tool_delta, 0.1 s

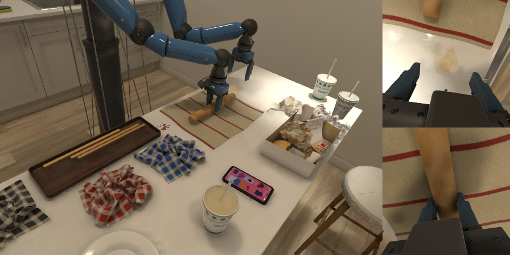R 154 609 921, 0 100 0, 73 0 -69, 39. L 285 543 1129, 0 100 0, -73 0 68, 94. Base. Camera 1560, 6 63 78, 100 -9 0

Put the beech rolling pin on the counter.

R500500503500500500490 L500500500 B500500500
